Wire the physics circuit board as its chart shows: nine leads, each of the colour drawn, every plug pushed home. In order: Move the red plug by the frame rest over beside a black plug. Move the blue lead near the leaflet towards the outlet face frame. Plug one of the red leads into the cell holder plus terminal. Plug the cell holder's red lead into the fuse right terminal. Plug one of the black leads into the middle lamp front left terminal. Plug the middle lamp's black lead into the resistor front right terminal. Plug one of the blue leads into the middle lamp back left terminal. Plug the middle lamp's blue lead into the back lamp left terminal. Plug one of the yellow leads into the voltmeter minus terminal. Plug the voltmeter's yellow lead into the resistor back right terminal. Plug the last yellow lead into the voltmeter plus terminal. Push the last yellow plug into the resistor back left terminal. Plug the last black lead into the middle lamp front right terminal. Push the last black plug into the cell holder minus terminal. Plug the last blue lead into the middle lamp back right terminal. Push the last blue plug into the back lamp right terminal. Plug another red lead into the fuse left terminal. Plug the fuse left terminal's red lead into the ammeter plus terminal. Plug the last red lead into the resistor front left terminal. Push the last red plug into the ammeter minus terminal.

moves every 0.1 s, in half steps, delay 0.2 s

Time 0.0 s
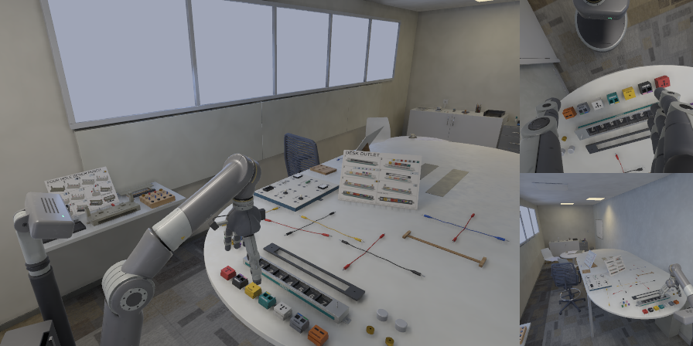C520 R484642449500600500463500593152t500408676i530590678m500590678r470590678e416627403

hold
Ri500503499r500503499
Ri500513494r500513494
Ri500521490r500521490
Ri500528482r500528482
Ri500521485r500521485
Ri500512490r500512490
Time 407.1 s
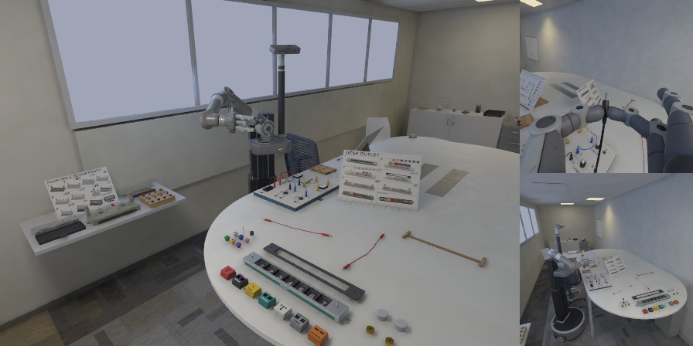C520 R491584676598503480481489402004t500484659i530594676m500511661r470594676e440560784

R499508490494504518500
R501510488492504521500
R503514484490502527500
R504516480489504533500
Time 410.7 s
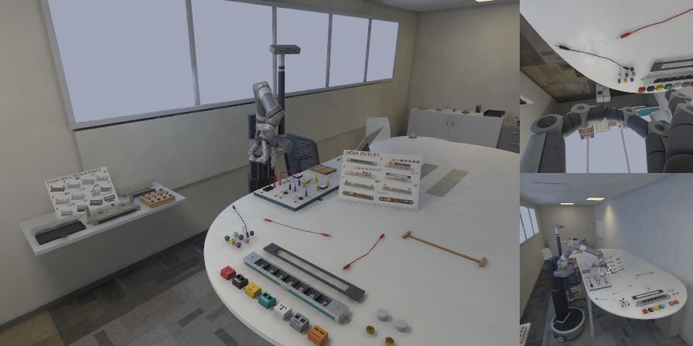C520 R490625630461579453563486424000t500487657i530606670m500506657r470606671e500549758

Rt500504497m500493495r500492505
Rt500500499i500491504m500498499r500491504
Rt500496501i500491504m500504502r500491504
R502500500i500497501r500497501
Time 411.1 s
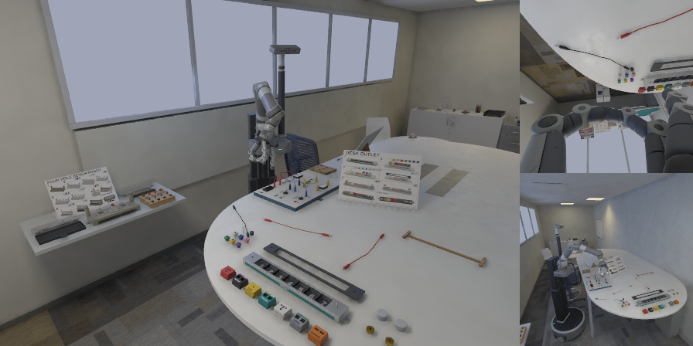C520 R490625630461579453563486424000t500488656i530601674m500506657r470601674e500549758

Ri500506497r500506497
Rt500500501i500511494m500501501r500511494
Rt500506498i500513493m500492496r500513493
Rt500499501i500525483m500502501r500526483
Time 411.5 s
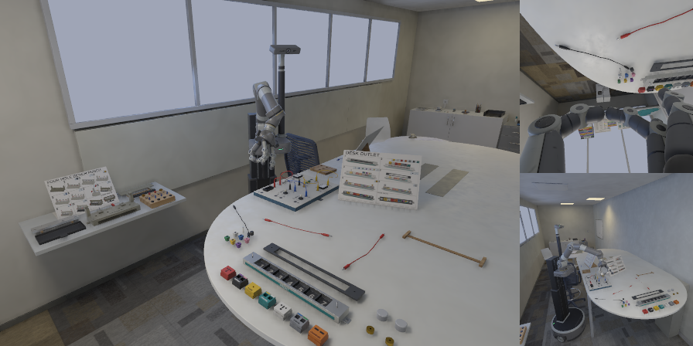C520 R490625630461579453563486424001t500485656i530598675m500509658r470597675e500549758

Rt500502501m500500502
hold
Rt500503501
Rt500503500
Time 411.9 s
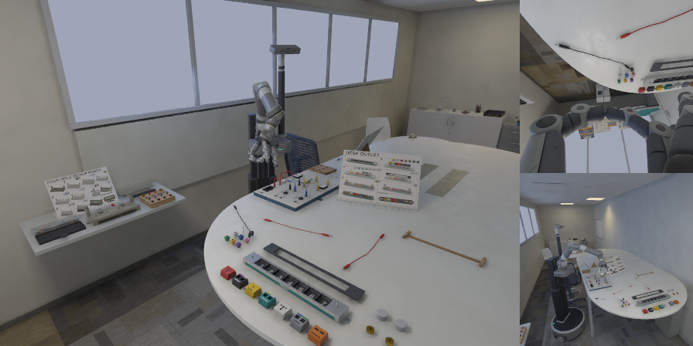C520 R490625630461579453563486424000t500486657i530619662m500509659r470620661e500549758

Rt500502498i500499501m500494496r500501499
Rt500508494i500493506m500485490r500498502
Rt500510493m500481488r500492506
Rt500506496i500492506m500489493r500489508
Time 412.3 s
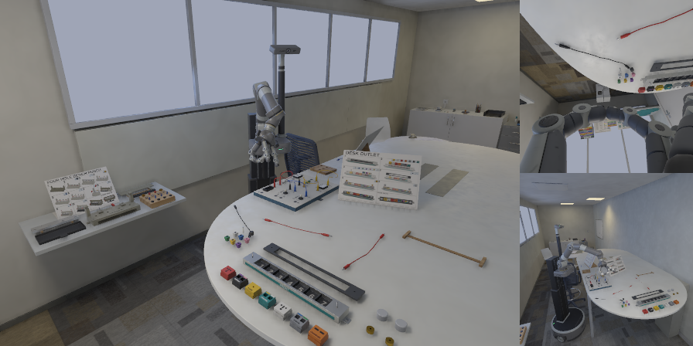C520 R490625630461579453563486424000t500488657i530624658m500508659r470622659e500549758

R500498500t500503498i500493505m500494496
R498482502t500499499i500497502m500498498r500502499
R491462507498502498500t500493500i500505497m500508500
R470472525495510490500t500487501i500510492m500516501r500513490
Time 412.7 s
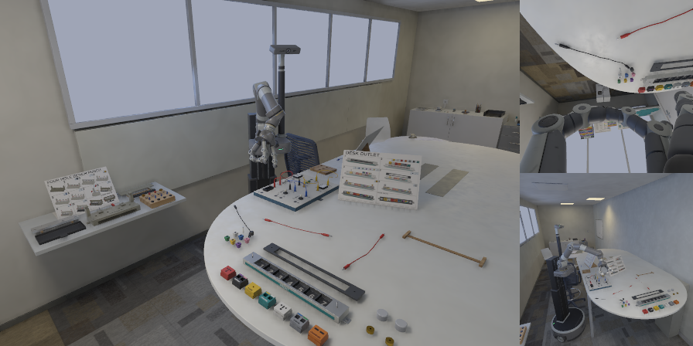C520 R490625630461579453563486424000t500488656i530614665m500506658r470607671e500549758

R444500545490518481500t500488502i500509492m500516502
R429512552486526473500m500511502
R433510550485528469500t500496501m500504501r500507495
R440506545485530469500t500499500
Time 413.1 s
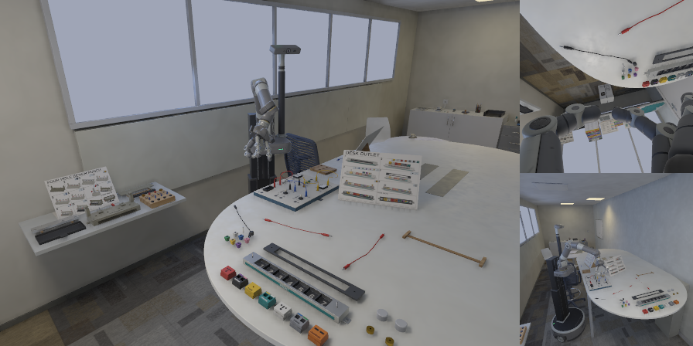C520 R482622637464580452553475419020t500478657i530623658m500520660r470614666e497544765

R446504543487532469500i500501500m500499500
R448504542487532467500t500501500r500506494
R448508540487532465500
R451518536489532465500r500504496
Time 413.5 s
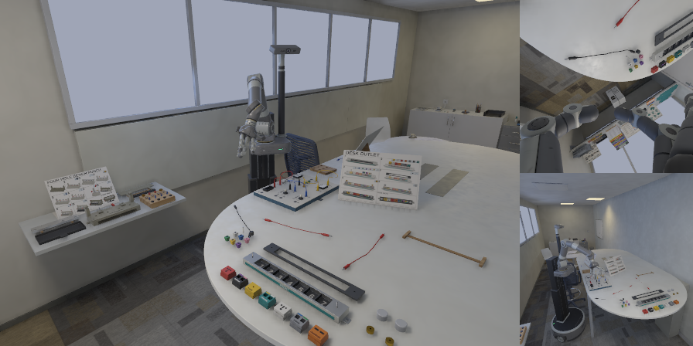C520 R469623647472582450524455414023t500475657i530625656m500522660r470620661e490538776

R455530532489534465500t500501500m500499500
R466544525489534463500t500501500
R476550518491532463500
R483556513491532465500
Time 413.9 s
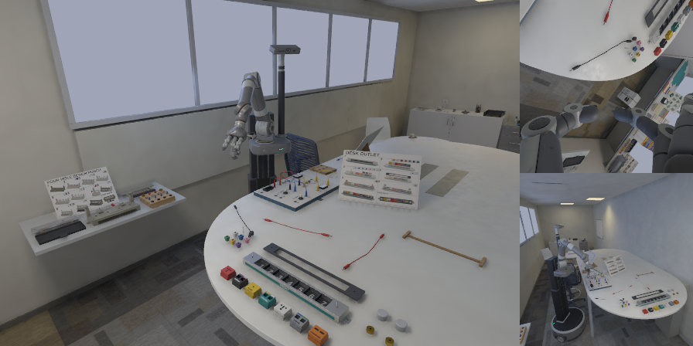C520 R459628655481583448488445417022t500476658i530625657m500521660r470624657e485535782

R487560509493534465500
R491560505493534463500
R496560504493532463500
R496562502495532463500
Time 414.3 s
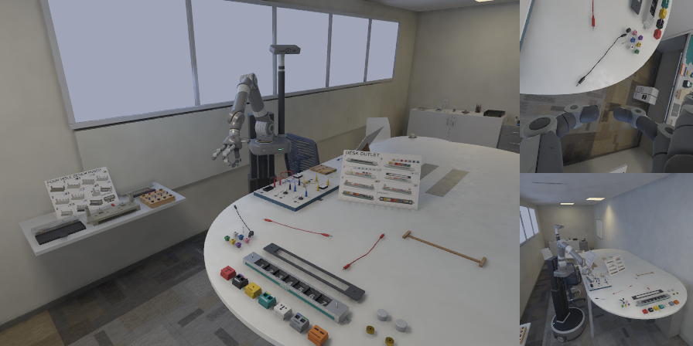C520 R455641657491584446452449429021t500477658i530625657m500521660r470624657e480537781

R500566502495532463500
R500568500497532466500
R500570500497530466500e445536483
R500576500499528466500e437542482
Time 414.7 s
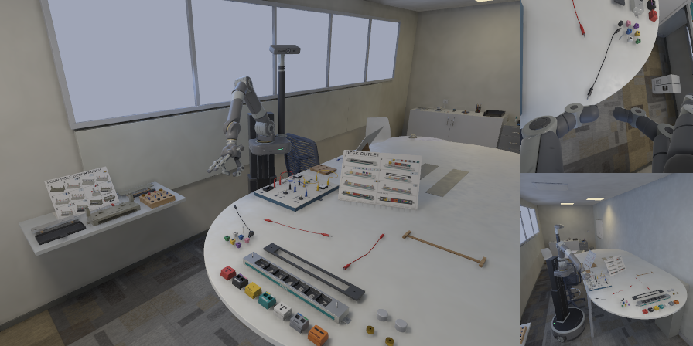C520 R455655658500583444423464447021t500477658i530625657m500521660r470624657e471542778

R496582502499528468500e439548481
R500580500498522476500e445548481
R502576502500516482500
R500558502501508490500
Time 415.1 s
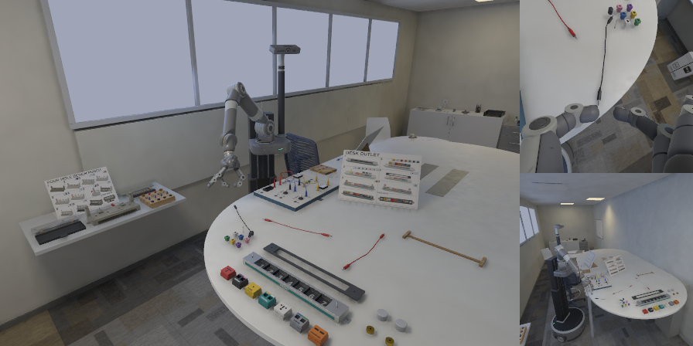C520 R455673658508582443407486467021t500477658i530625657m500521660r470624657e460551773

R500538500
R502518500
hold
hold
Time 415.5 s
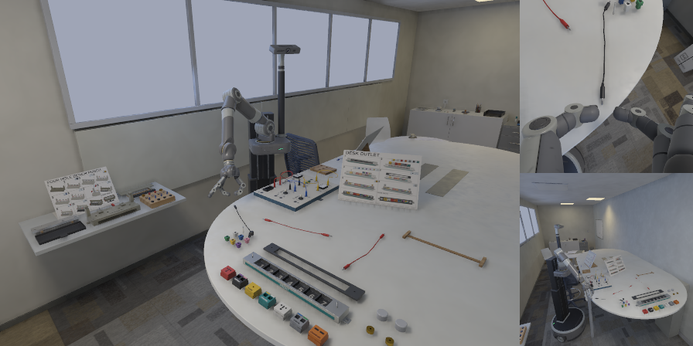C520 R455684658511581443404492471021t500477658i530625657m500521660r470624657e452560769

hold
hold
R503508488
R508514477
R511520467500498500500
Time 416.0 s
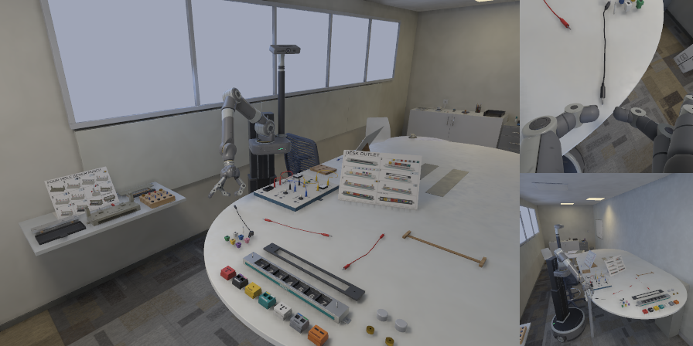C520 R455684658510581443405492471021t500477658i530625657m500521660r470624657e452560769

R511524465500496500500
R511528467500496500500
R511530469
R506530480
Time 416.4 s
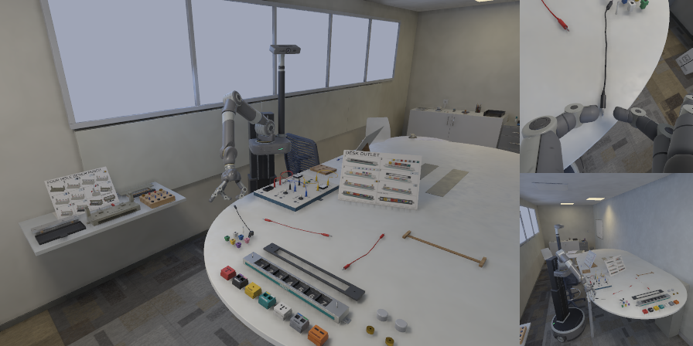C520 R457689651512581443405492470021t500477658i530625657m500521660r470624657e453565763

R503528492
R500518500500500500500
R500512502t500504500m500496500
Rm500495500
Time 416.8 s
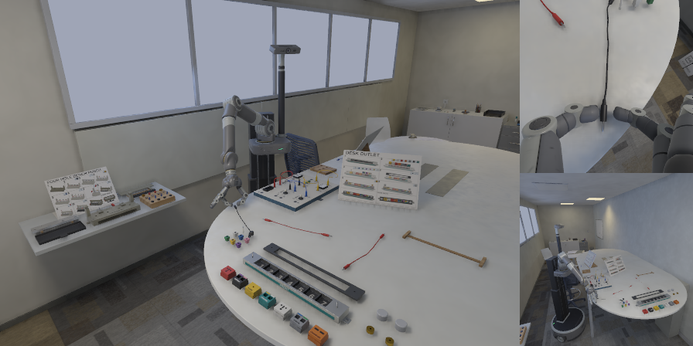C520 R459695646512581443405492469021t500477658i530625657m500521660r470624657e453571758

Rt500504500
Rt500504500m500495500
Rm500495500
Rt500503500m500495500
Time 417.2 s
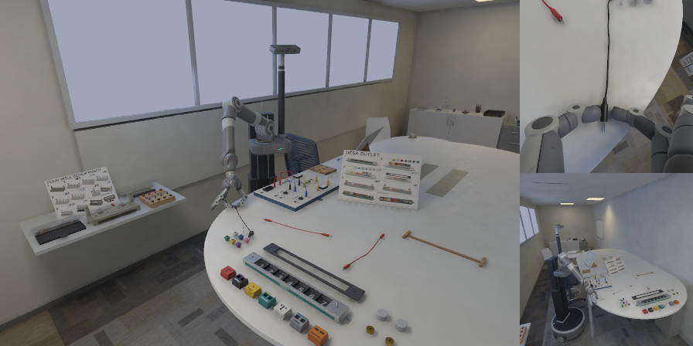C520 R459697647512581443405492468013t500480658i530625657m500517660r470624657e452572757

Rt500504500m500495500
Rt500504500m500495500
Rt500499500m500499500
Rt500503497i500498502m500492495r500498502
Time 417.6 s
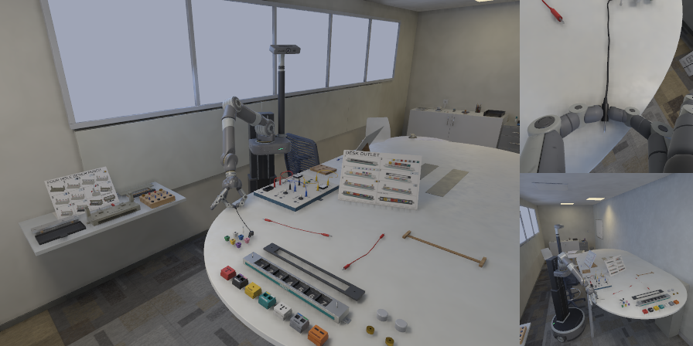C520 R459697647512581443405492469005t500483658i530625657m500512660r470624657e452572757

Rt500508494i500495505m500485490r500496504
Rt500513492i500491508m500480486r500493506
Ri500491507r500492506
R500498500t500511494i500492506m500483490r500492506
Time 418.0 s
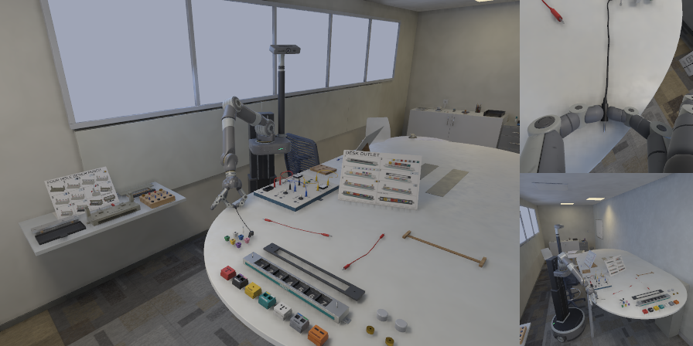C520 R459697647512581443405492469004t500483658i530623659m500511660r470623658e452572757

R500494500t500508496i500492506m500488494r500492506
R500484500i500492505r500492505
R502478500i500492505r500492505
R502486500i500494504r500492505
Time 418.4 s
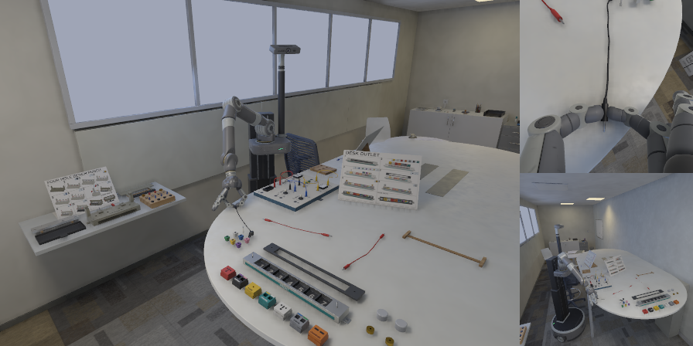C520 R459696647512581443405492469004t500483658i530613667m500511660r470614665e453572757

Ri500493504m500488493r500492505
R500500500r500492505
Ri500497501r500491504
Ri500498501r500493503
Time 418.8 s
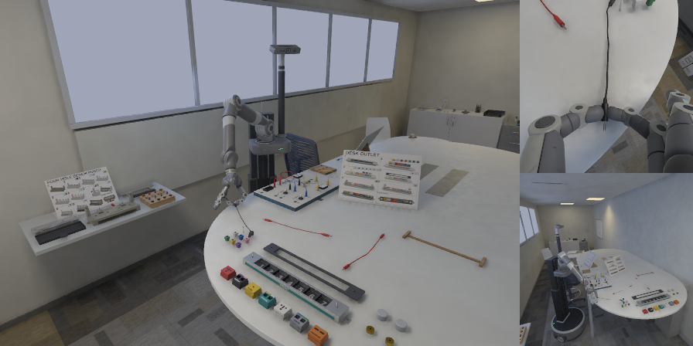C520 R459693647512581443405492469004t500483658i530605672m500511661r470604671e454570758

Ri500497501r500495502
hold
hold
Ri500496501
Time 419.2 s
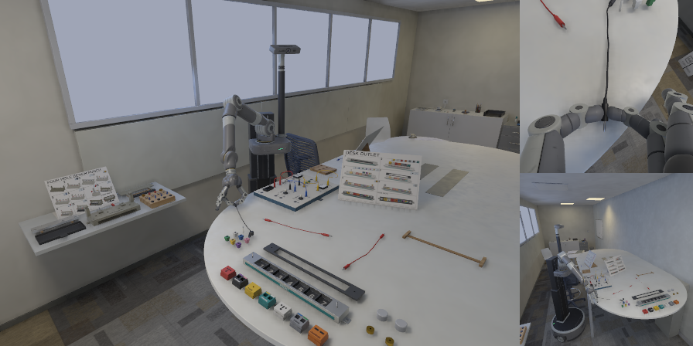C520 R459693647512581443405492469004t500483658i530600674m500511661r470596675e453570758

hold
hold
R503498510500500502500
R510496521500502504500
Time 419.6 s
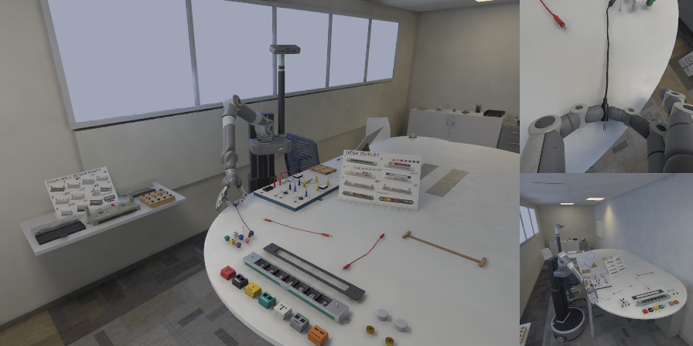C520 R459693647512581443405492469004t500483658i530595676m500511661r470595676e453570758

R517494532497504506500
R523496540497504508500
R522498544499504510500
R524502546499506512500
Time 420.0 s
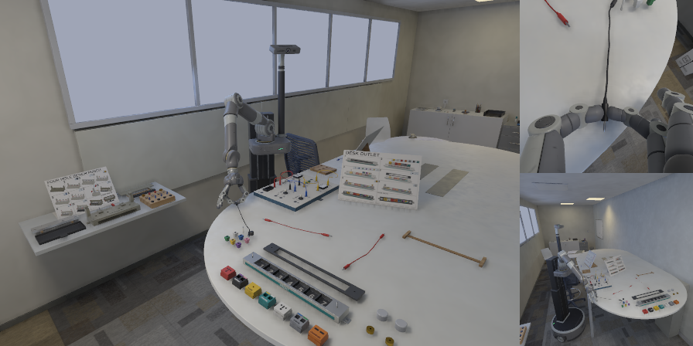C520 R461693651509581442405490470004t500483658i530594676m500511661r470595676e456566760

R522504544497506514500
R520506544497506512500t500509495m500486491
R519510540499504510500t500510494m500484490
R515512531499504508500t500509495i500500501m500486491r500499501
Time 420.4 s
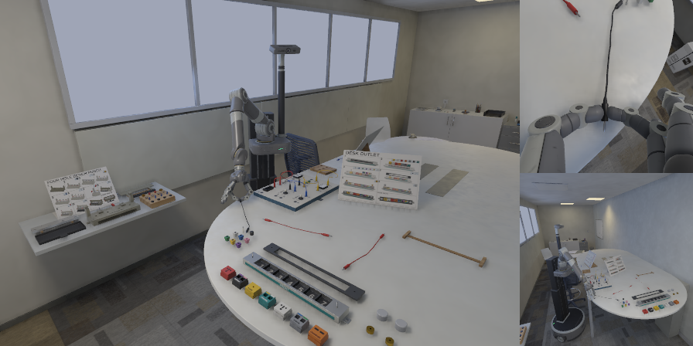C520 R466693661500580440405481474004t500483658i530594676m500511661r470595676e464558761

R510512519t500508495i500499501m500487492r500498501
R507508511t500507496m500488493r500499501
Ri500499500
R502502502
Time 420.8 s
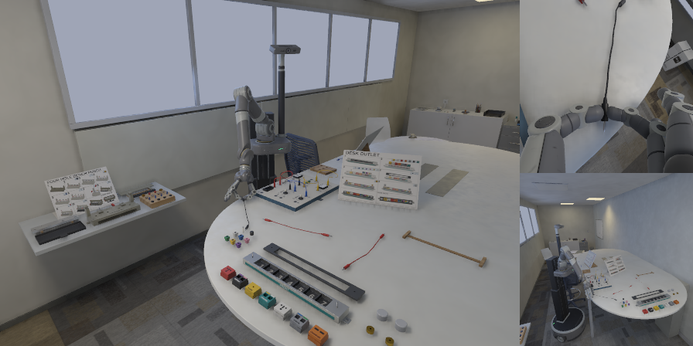C520 R469695668494579439406475477004t500483658i530595676m500511661r470594676e470555760

Ri500501500
hold
hold
Rt500506497m500491495
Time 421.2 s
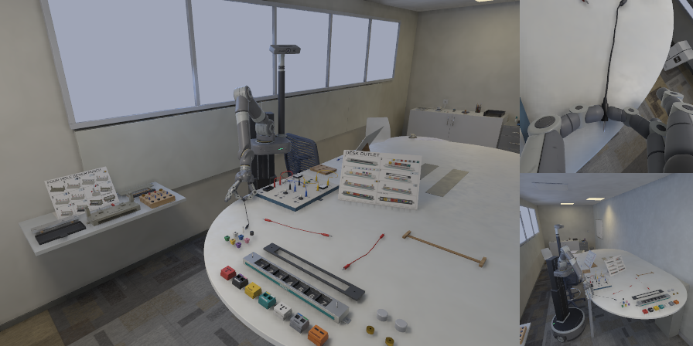C520 R469696668494580440406475477004t500483658i530594676m500511661r470594677e470556760

Rt500502499m500497498
Rt500499500m500501500
Rt500498500m500502500
Rt500496500m500504500
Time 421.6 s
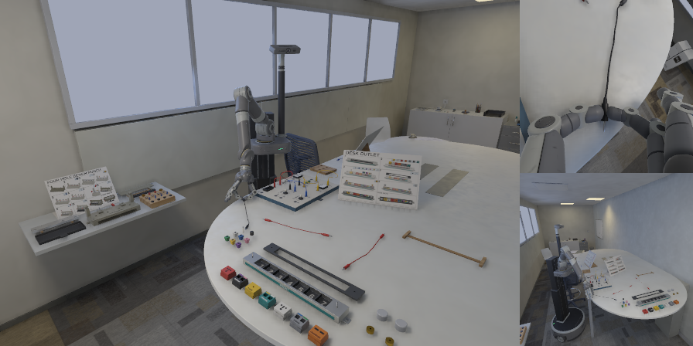C520 R469696668494580440406475477004t500483658i530595677m500511661r470594677e470556760

Rt500492500i500508496m500509500r500509496
Rt500495500i500517491r500517491
Ri500517490r500521487
Ri500516489r500520487
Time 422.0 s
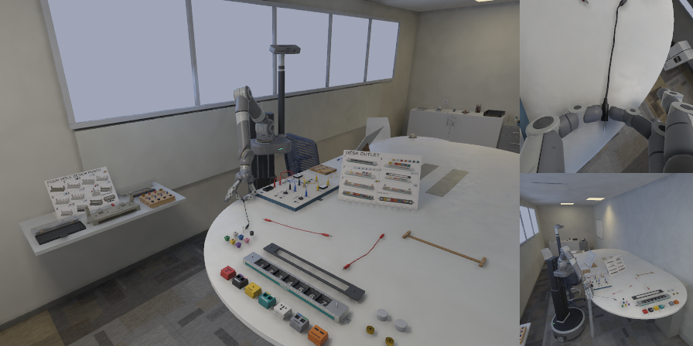C520 R469696668494580440406475477011t500480658i530596676m500514661r470595676e470556760

Ri500512491r500514490
Ri500512490r500510492
Ri500509493r500505495
hold
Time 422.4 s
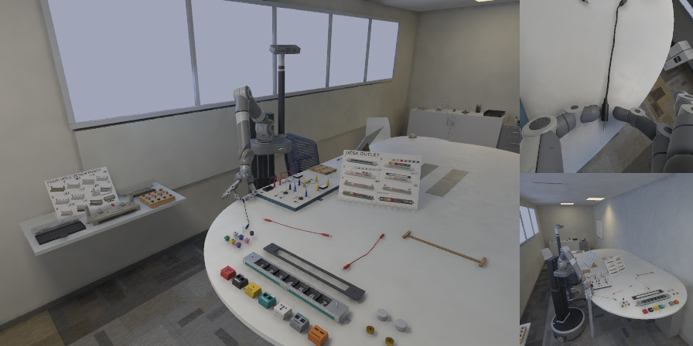C520 R469696668494580440406475477020t500477658i530615664m500520661r470619662e470556760

Rr500505496
Rt500500499r500505496
R500498500
R500488500r500503497
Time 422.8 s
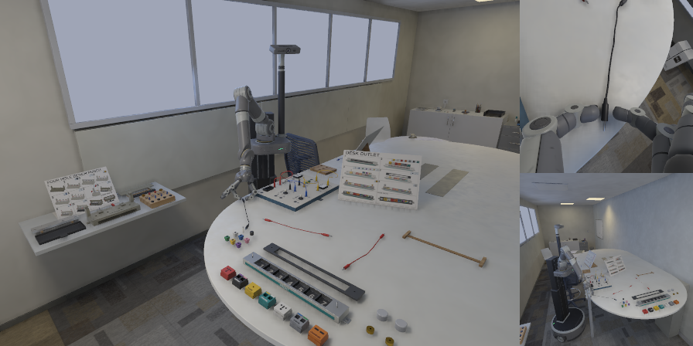C520 R469696668494580440406475477020t500477658i530625657m500520661r470620661e470556760

R500476500
R500462500
R500454496
R504456480
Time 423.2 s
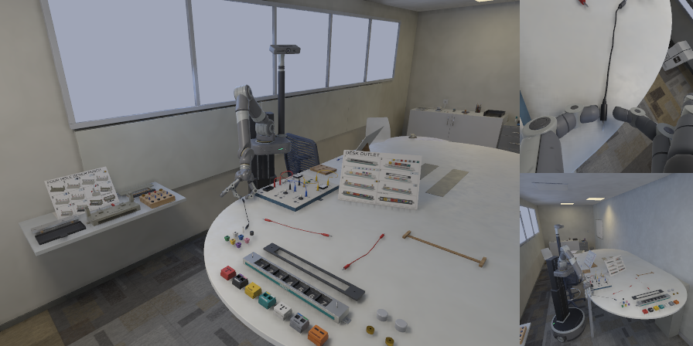C520 R469693668494580440406475477020t500477657i530624657m500520661r470624657e471554762

R508464461500502500500
R513462441498508500500t500500501
R515454427496514500500
R517458423494518497500
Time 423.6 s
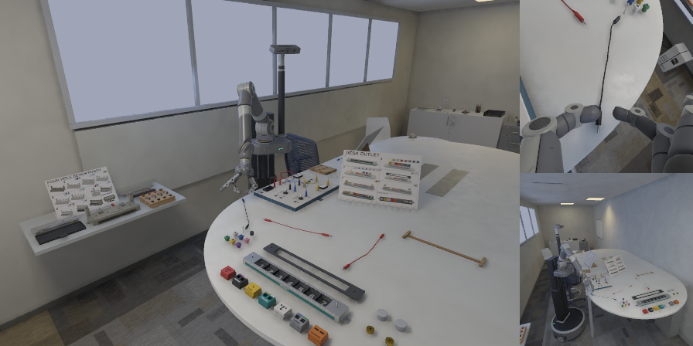C520 R470684664494579440406475478020t500477657i530624657m500520661r470625657e477549764

R517470423492520497500
R517480419490522497500
R520488415488524497500
R520492413488526497500
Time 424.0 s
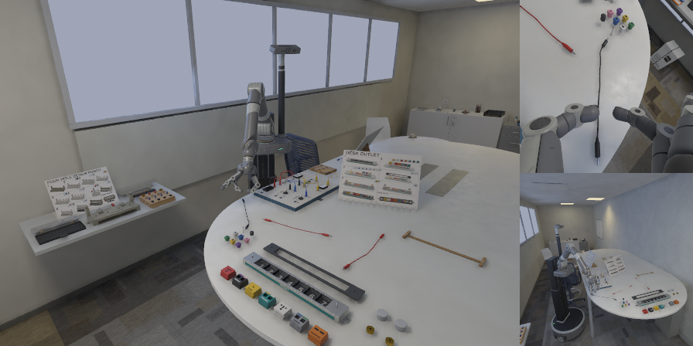C520 R473675647488577438403477491020t500477658i530624657m500520661r470625657e493550757

R520496407486528497500
R521500401484528497500
R521506399484526497500
R523508402484522499500e594620456
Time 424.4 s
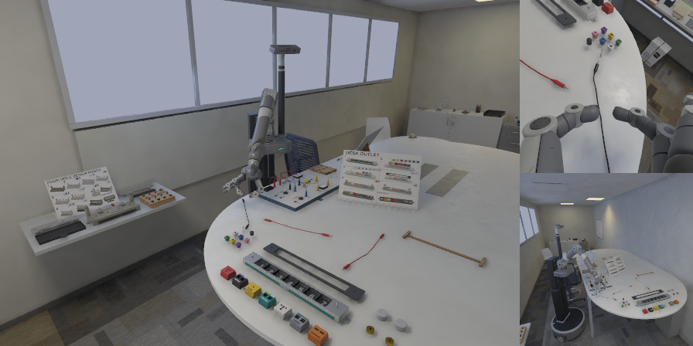C520 R477673627478573435402481512020t500477658i530624657m500520661r470625657e515561747

R519526423488518499500e561610465
R510550453490512499500e533592473
R500552478e514560483
R496540496e501530490
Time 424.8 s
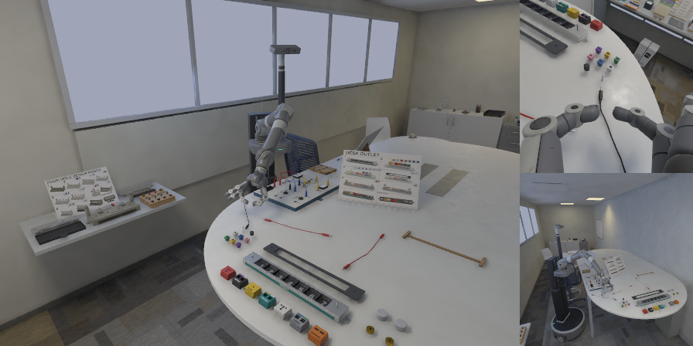C520 R482675607469567433405487530020t500477658i530624657m500520661r470625657e534585737

R496520502e496510496
R494508503e498504498
R496502502500502500500e498500500
hold
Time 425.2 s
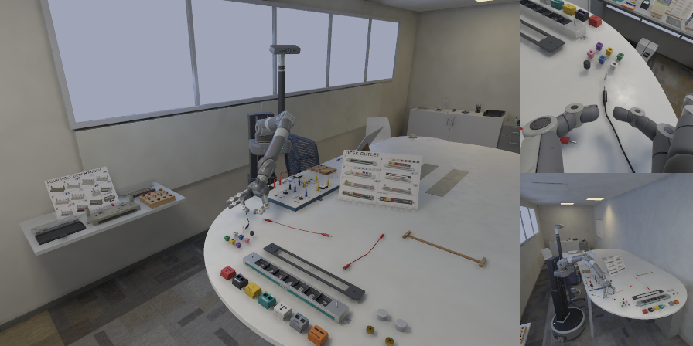C520 R483684604468565431406487532020t500477658i530624657m500520661r470625657e536594734

hold
hold
R495508490500498500500
R488516477500496500500
